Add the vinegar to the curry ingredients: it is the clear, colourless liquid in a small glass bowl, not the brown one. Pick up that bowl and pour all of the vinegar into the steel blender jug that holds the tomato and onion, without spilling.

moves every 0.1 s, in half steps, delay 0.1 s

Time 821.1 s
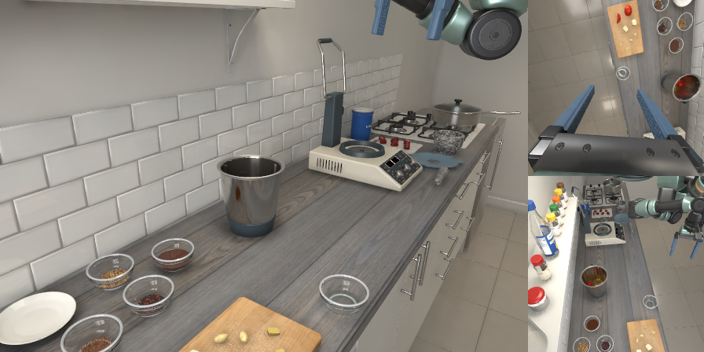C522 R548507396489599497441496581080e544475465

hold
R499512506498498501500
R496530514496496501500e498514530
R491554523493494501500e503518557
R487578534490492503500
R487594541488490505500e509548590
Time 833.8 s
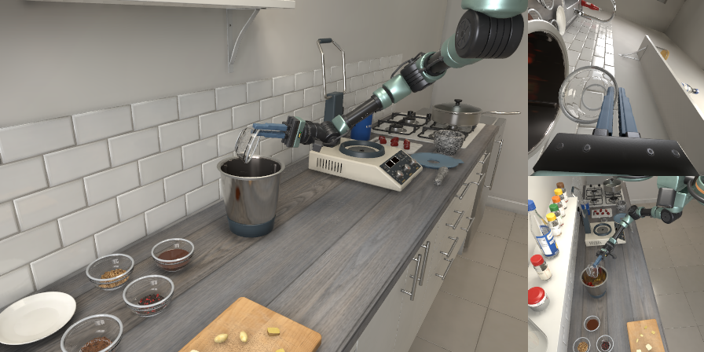C522 R492569502413482455522403495007e609536526

hold
hold
hold
hold
hold
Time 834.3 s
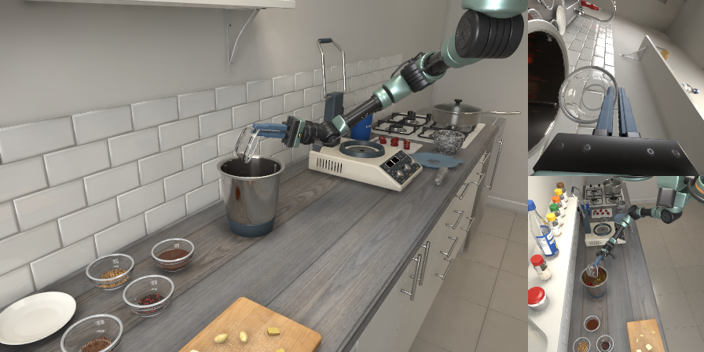C522 R492569502413482455522403495007e609536526

hold
hold
hold
hold
R496498501499500493500
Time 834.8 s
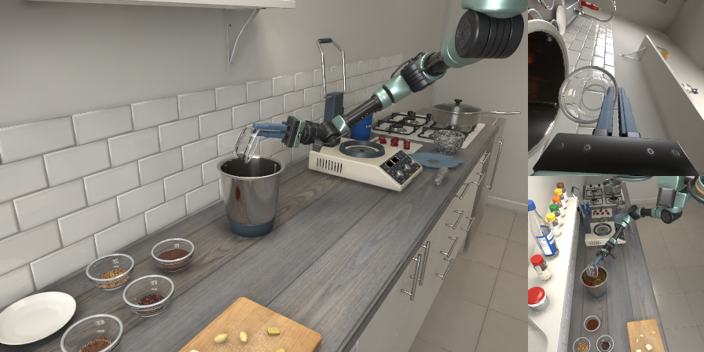C522 R492569502413482455522403495007e609536526

R491498502496500483500
R487496503493500472500
R485492504489502465500
R483490504489504458500
R481492505487504456500
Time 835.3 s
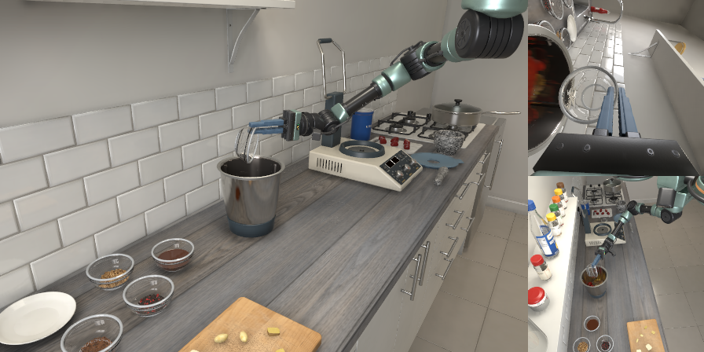C522 R489568503410502456498400501007e607521531

R484494503487504456500
R489496493487504456500
R508502462487504456500
R530508426486504457500
R545514406487506462500
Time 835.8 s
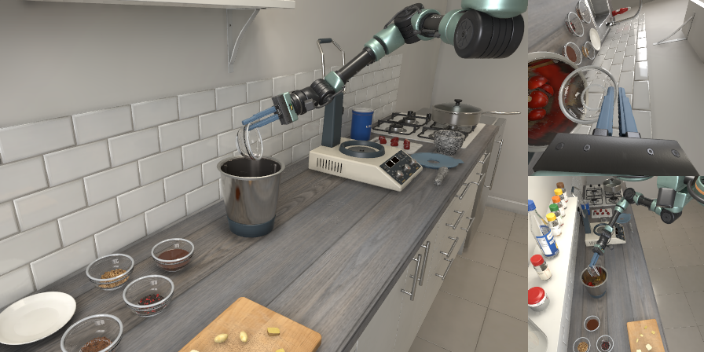C522 R487567500415532457460409512007e601501531

R551518401488506463500
R551524401486504465500
R551530401488504466500e515550506
R552536403488504466500e511570504
R552540406485504466500
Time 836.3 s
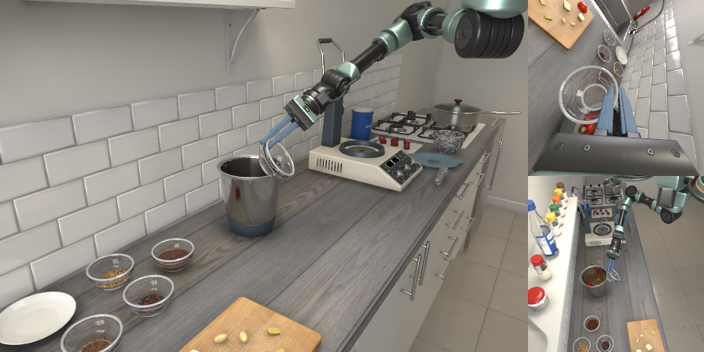C522 R502574470430557456430434526007e606508532

R553548407484504464500
R551554411485504463500
R550562415485504463500
R549570418484504461500
R544576425484504461500
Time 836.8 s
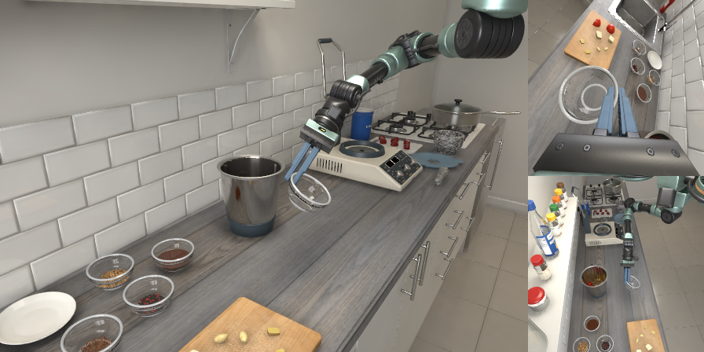C522 R516589445451571449414466537007e598526528

R542582432484504461500
R540588439484502461500
R536592442484502464500
R529596450487502475500
R523596458493502488500
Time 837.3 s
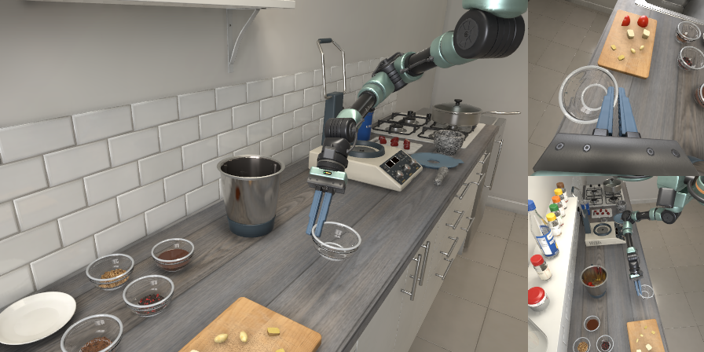C522 R527611429474576440409501542007e588537522

R514590470
R509580480
R504558489
R501538494
R500522500
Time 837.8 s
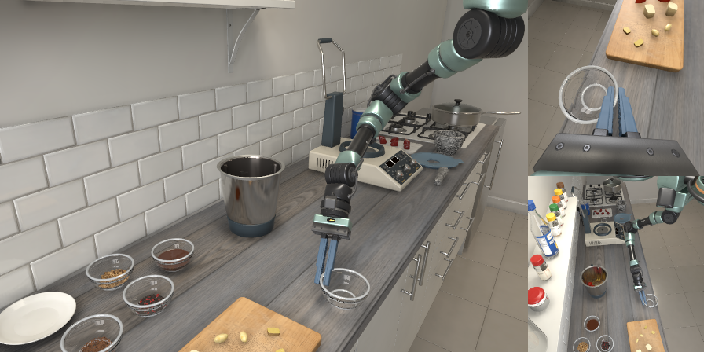C522 R530634421477575438410507542007e585550513

R501510502
R500504500
R500504500502500499500
hold
hold
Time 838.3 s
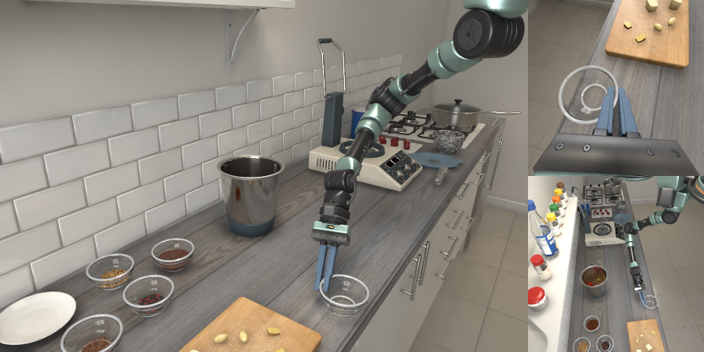C522 R530637421478575438410508542007e584551511

hold
hold
hold
hold
hold
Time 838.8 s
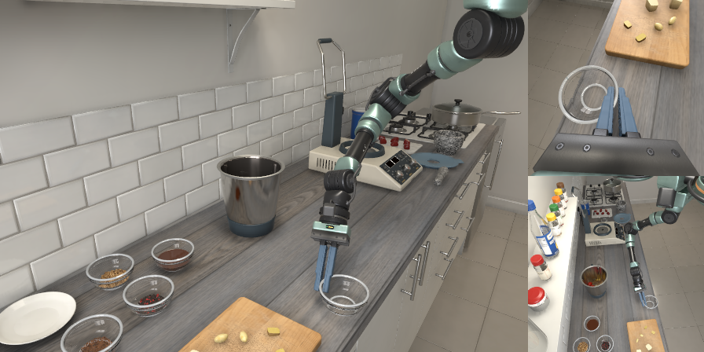C522 R530637421478575438410508542007e584551511

R500500500
hold
hold
hold
hold
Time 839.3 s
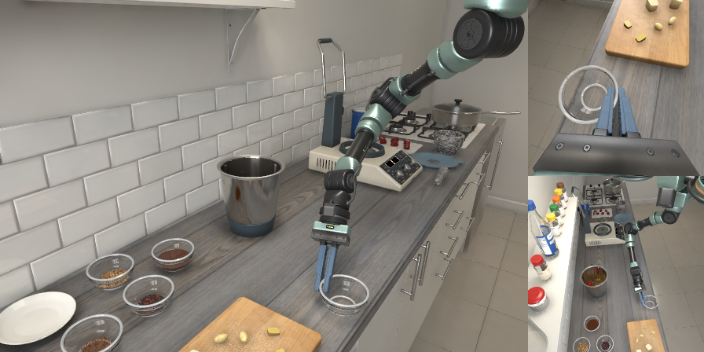C522 R530637421478575438410508542007e584551511

R500500500
hold
hold
R500500500500500500525
hold
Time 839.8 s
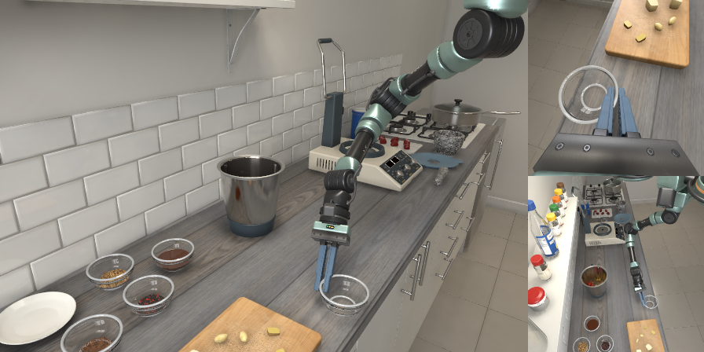C522 R530637421478575438410508542007e584551511

hold
hold
hold
R502490506
R506476513
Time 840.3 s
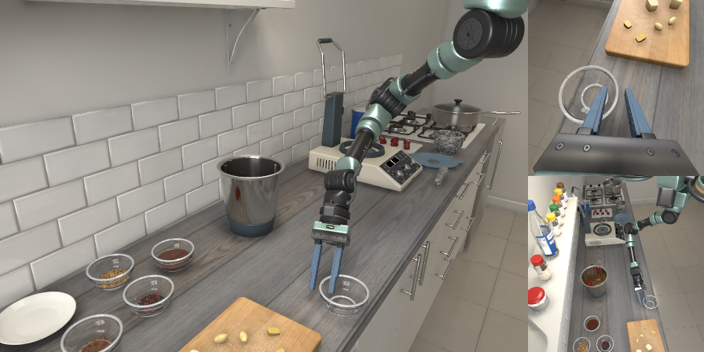C522 R530637421478575438410508542032e584551511

R511458522
R514442530500500500537
R515434534
R516432536500500500540
R518434534500500500528
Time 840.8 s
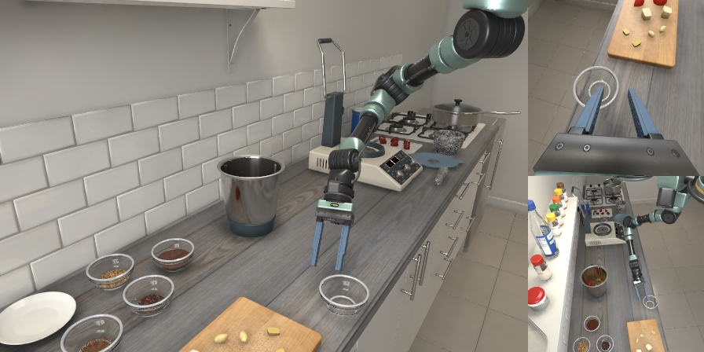C522 R534623429477576439410508543059e591539522

R517438533
R512454524
R507470515
R504484507
hold
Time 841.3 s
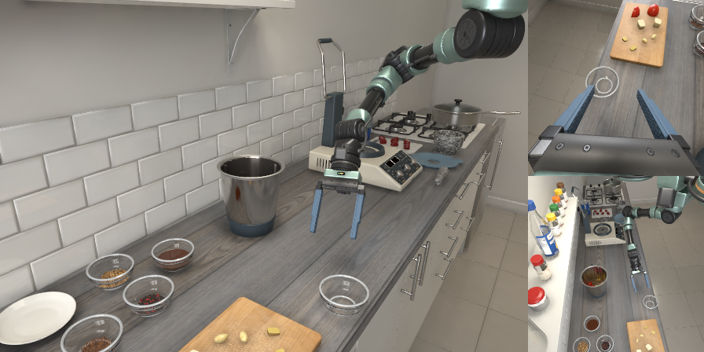C522 R537610435477576439410507543080e595530527

hold
hold
hold
hold
hold
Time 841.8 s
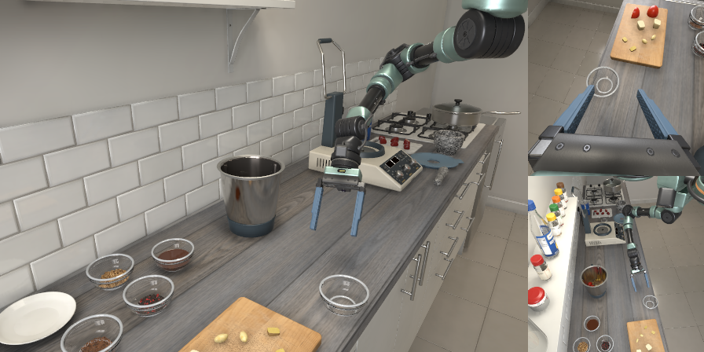C522 R537610436477576439410508543080e595529527

hold
hold
hold
hold
hold
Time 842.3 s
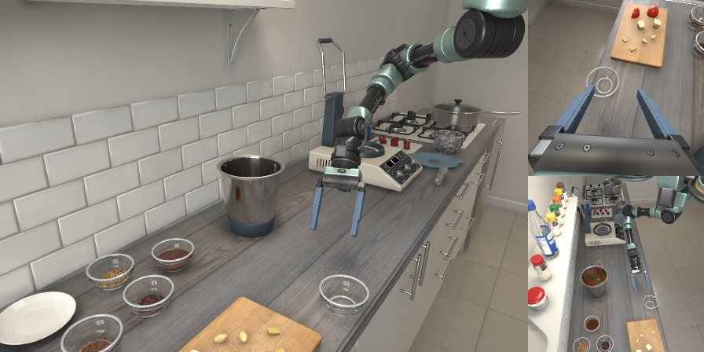C522 R537610436477576438410508543080e595529527

hold
hold
hold
hold
hold
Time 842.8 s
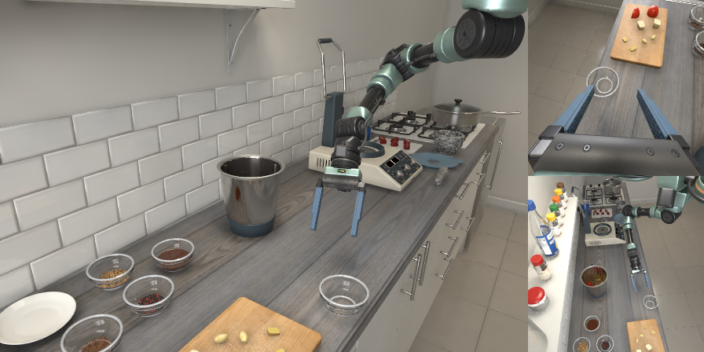C522 R537610436477576438410508543080e595529527

hold
hold
hold
hold
hold
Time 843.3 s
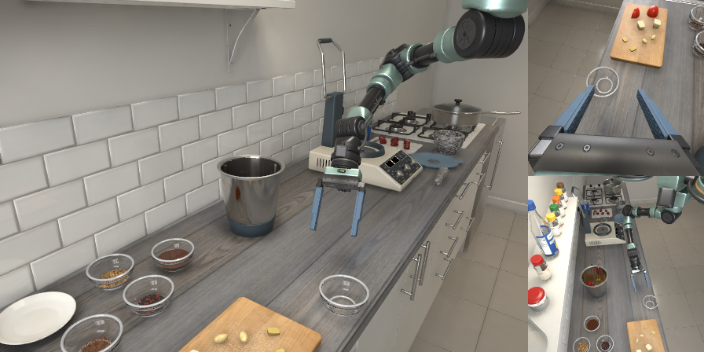C522 R537610436477576439410508543080e595529527

hold
hold
hold
hold
hold
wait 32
done
